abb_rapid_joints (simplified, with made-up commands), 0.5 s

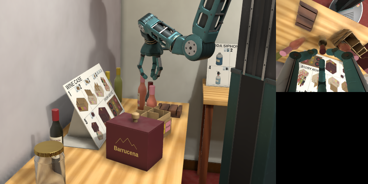R joints 72 10 101 -35 -90 -125, 139 -388 217, 0 -1 -100, 70 72 0, 29, tips 0 -23 152, 20 11 152, -20 11 152. Torso joints 839. Base. Camera 760 811 537, -41 -87 -28, -91 42 2
MoveAbsJ [72.2,10.4,101.0,-34.6,-89.6,-124.5], v10, fine, tool0;
g_MoveTo 29.3;
Set_thumb [0.0,-23.4,152.1];
Set_index [19.7,11.4,152.1];
Set_middle [-19.7,11.4,152.4];
Set_torso [839.2];
Set_base [0.0,0.0,0.0];

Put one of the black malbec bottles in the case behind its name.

MoveAbsJ [72.1,9.9,95.9,-34.8,-85.8,-121.1], v60, fine, tool0;
g_MoveTo 33.5;
Set_thumb [0.0,-25.5,152.1];
Set_index [21.7,12.4,152.1];
Set_middle [-21.7,12.4,152.4];
